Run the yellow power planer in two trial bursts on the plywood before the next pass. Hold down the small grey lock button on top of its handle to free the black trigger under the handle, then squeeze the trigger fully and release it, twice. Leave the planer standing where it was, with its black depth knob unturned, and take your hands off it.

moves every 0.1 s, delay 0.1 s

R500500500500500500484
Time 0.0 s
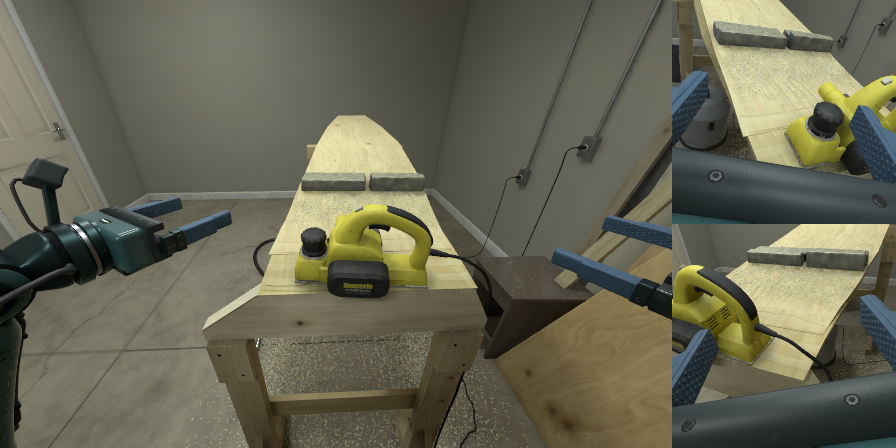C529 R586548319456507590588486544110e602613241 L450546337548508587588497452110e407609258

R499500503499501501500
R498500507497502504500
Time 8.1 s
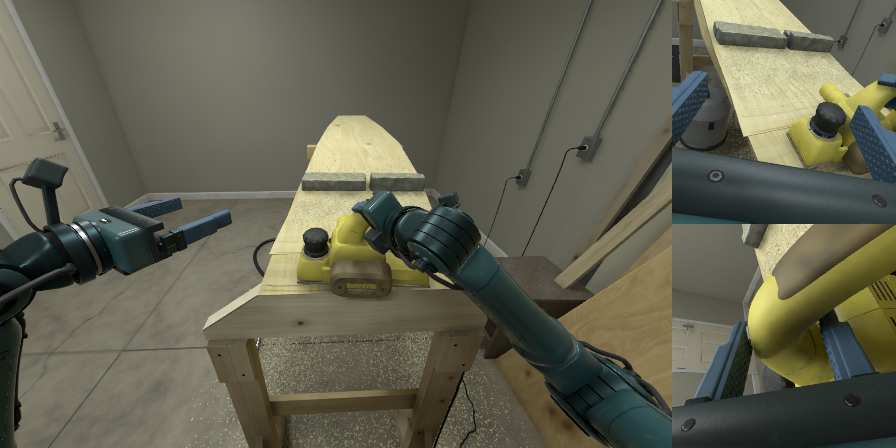C529 R518561357472535590564576490060e589591291 L451546337548508587588497452110e407609259

R506500500499501498540
R505498493500500498536
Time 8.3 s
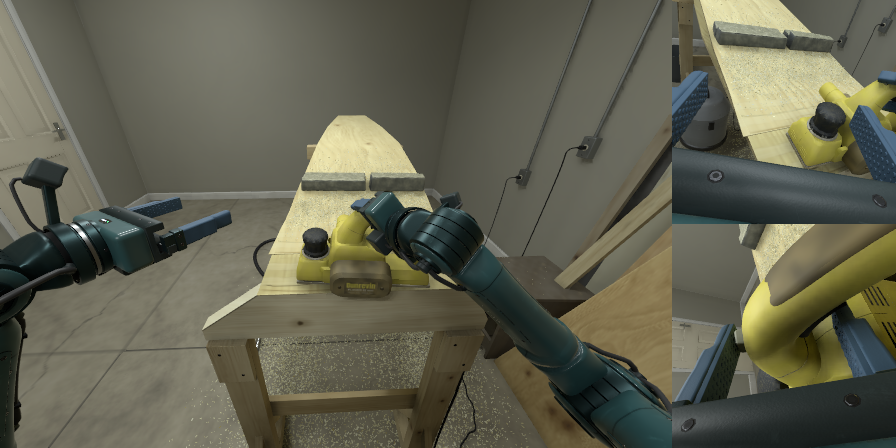C529 R519561357473536590565575489079e589591291 L450546337548508587588497452110e407608258

R505494485
R508489474500500500500
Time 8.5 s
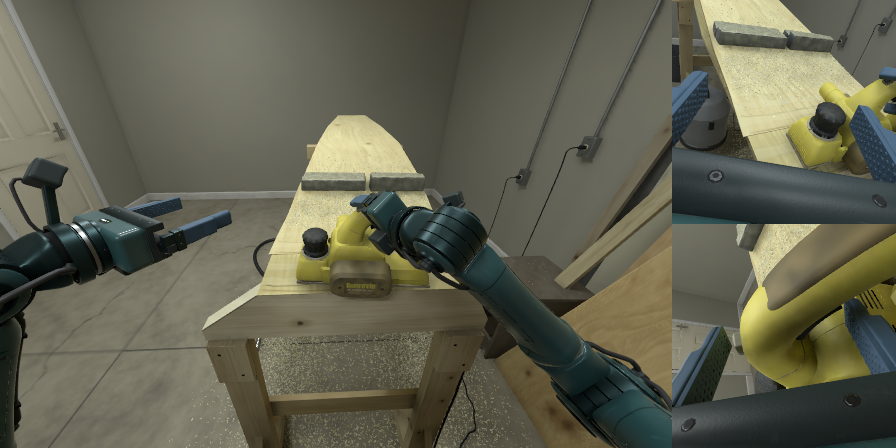C529 R520560355474536590566575490097e590590291 L450546337548508587588497452110e407608258

R510484465e510491501
R512479460498500499500e516474507
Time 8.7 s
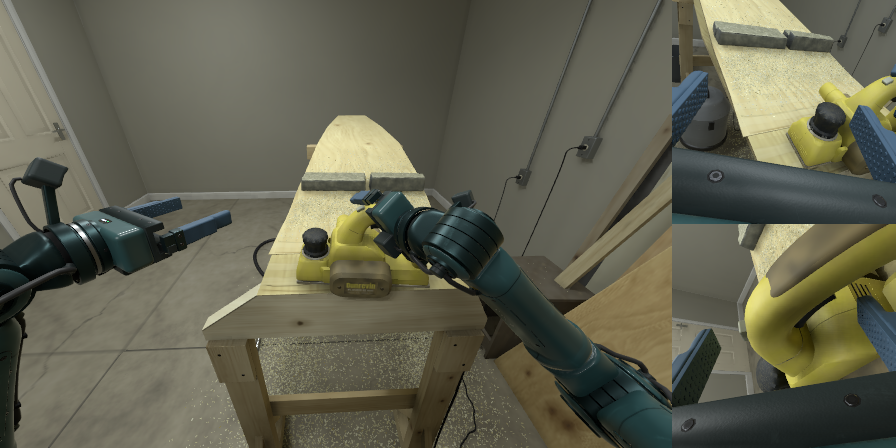C529 R522558349473536590565575490110e592589291 L450546337548508587588497452110e407608258

R512473459497500499500e520457513
R511468462495500499500e519445516
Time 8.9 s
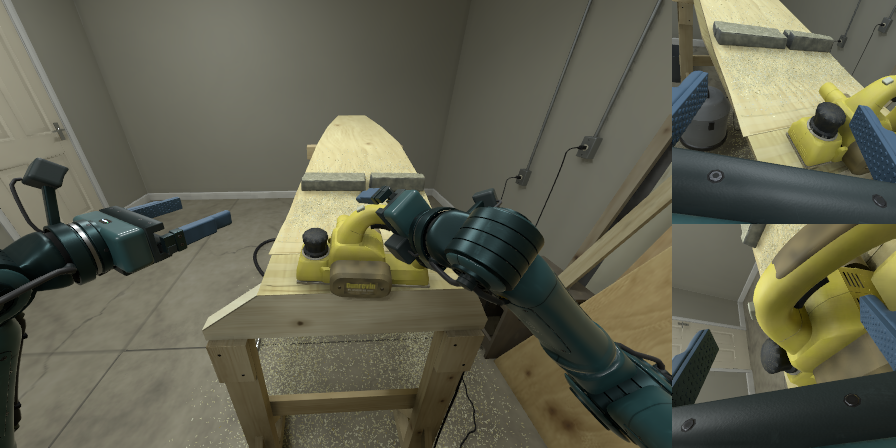C529 R525553340474537589566574489110e596581293 L450547337548508587588497452110e407609258

R510465466494500498500e513439516
R508469474495500498500e510446510
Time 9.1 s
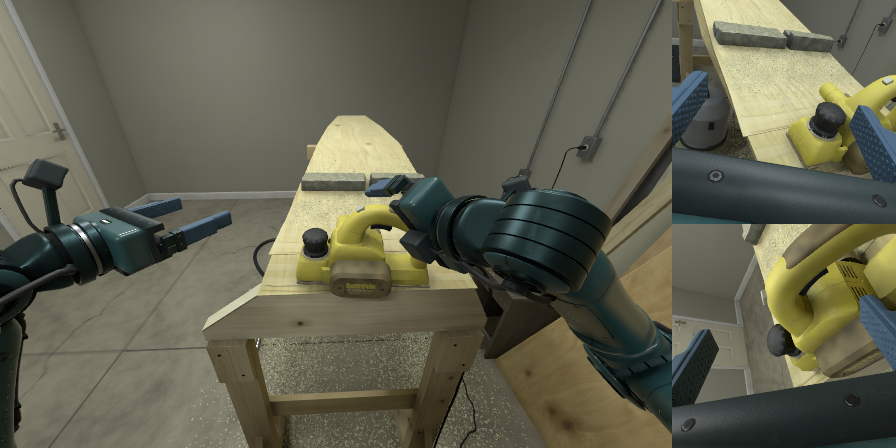C529 R527545332474540588566574486110e599568297 L450547337548508587588497452110e407609258

R506478483497500499500e508461503
R503488491498500500500
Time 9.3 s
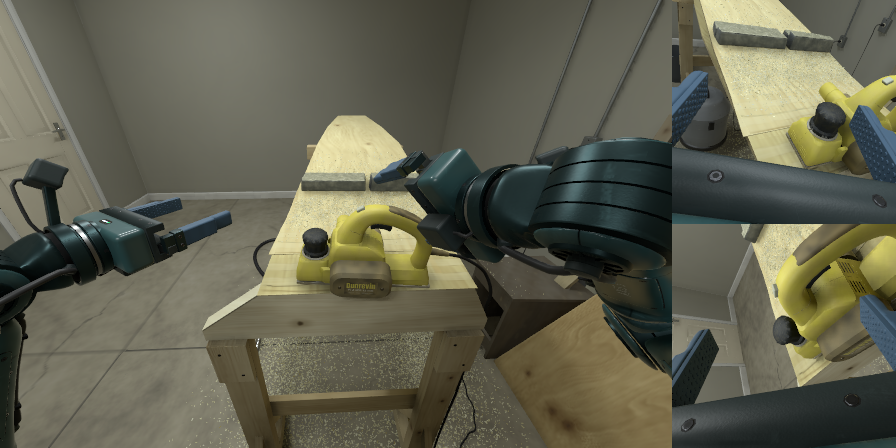C529 R529539327474543587567572484110e601559297 L450547337548508587588497452110e407609258

hold
hold
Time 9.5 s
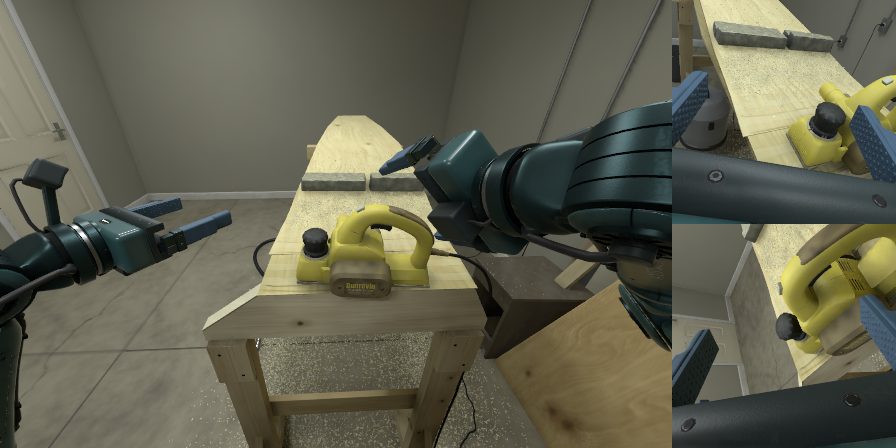C529 R529537325474544586567572484110e601557298 L450546337548508587588497452110e407609258

hold
hold
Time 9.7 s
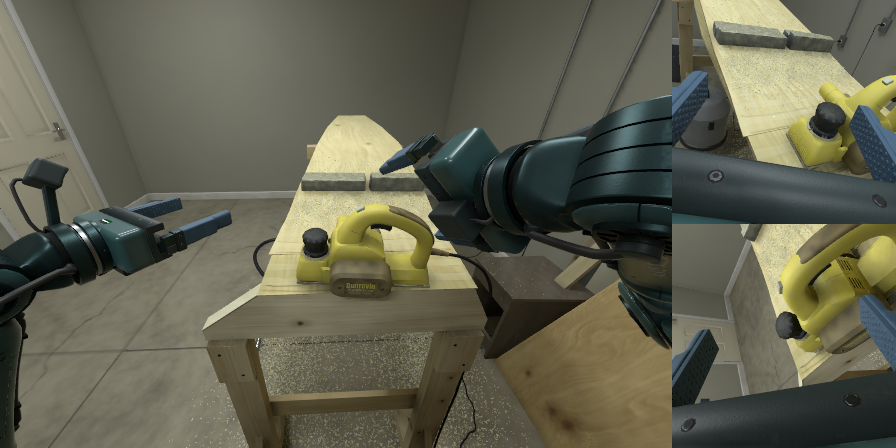C529 R529537325474544586567572484110e601557298 L450546337548508587588497452110e407609258

hold
hold
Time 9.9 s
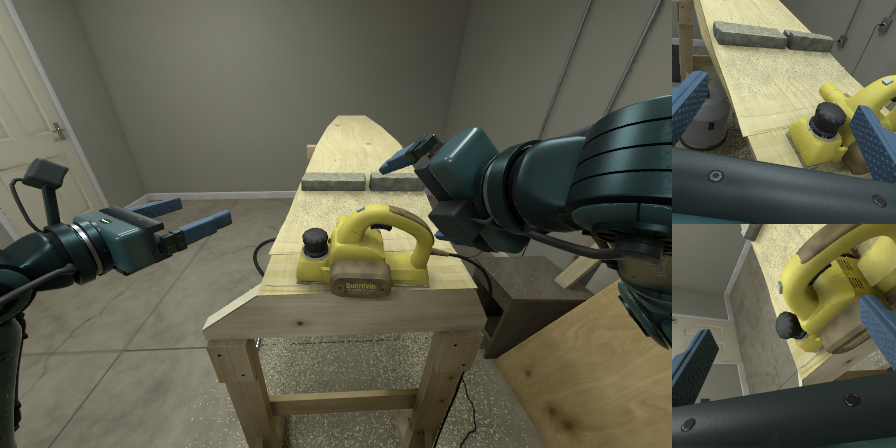C529 R529537325474544586567572484110e601557298 L450546337548508587588497452110e407609258

hold
hold
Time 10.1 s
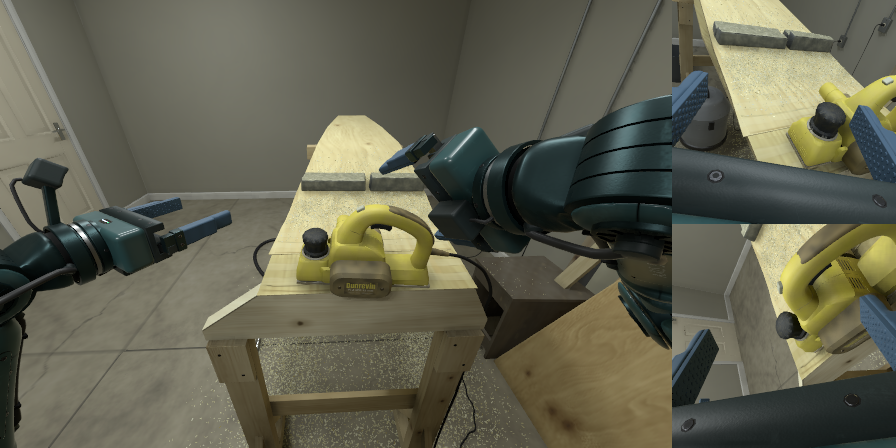C529 R529537325474544586567572484110e601557298 L450546337548508587588497452110e407609258

hold
hold
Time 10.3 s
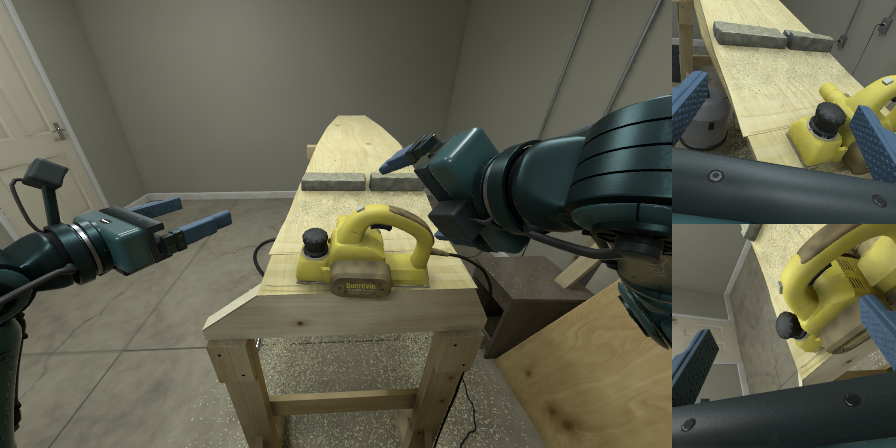C529 R529537325474544586567572484110e601557298 L450546337548508587588497452110e407609258

hold
hold
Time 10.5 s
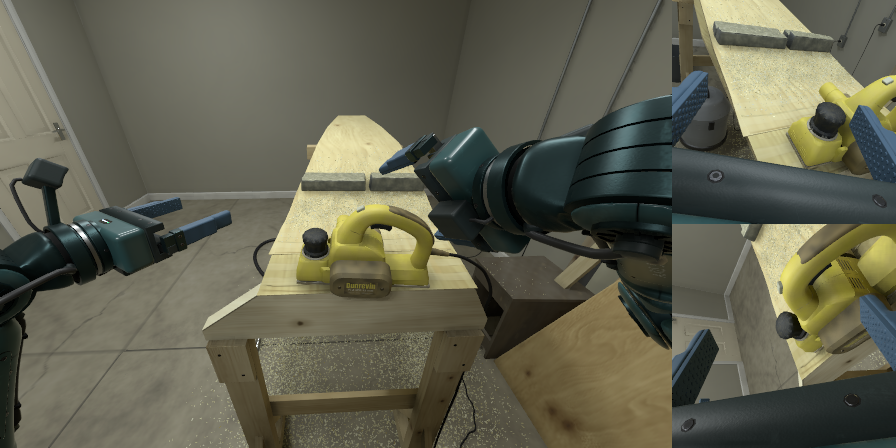C529 R529537325474544586567572484110e601557298 L450546337548508587588497452110e407609258

hold
hold
